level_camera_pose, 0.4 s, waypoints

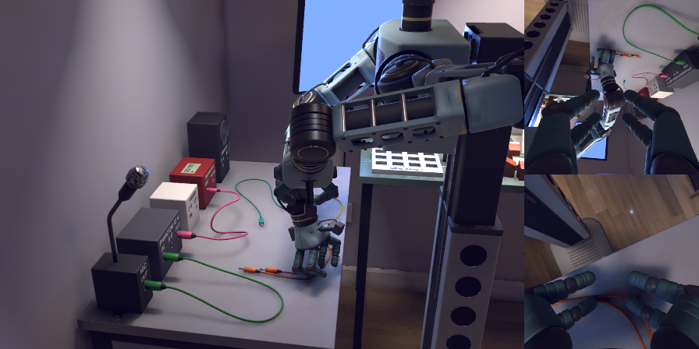R 129 712 1024, 30 93 -20, -57 0 -82, 35, tips 19 -26 110, 19 25 110, -19 26 110, -19 -26 110. L 69 423 872, 1 74 67, -100 0 1, 31, tips 19 24 131, 19 -23 131, -19 -23 131, -19 24 131. Base. Camera 717, -1 41 91, 100 2 0
R532678506530593480443500418035t500500500i500500500m500500500r500500500 L517606468501574567400500501031t500500500i500500500m500500500r500500500 B500500500

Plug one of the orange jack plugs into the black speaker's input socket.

R528666510523596483440501420035t500501500m500503501 Li500499500m500499500r500501500
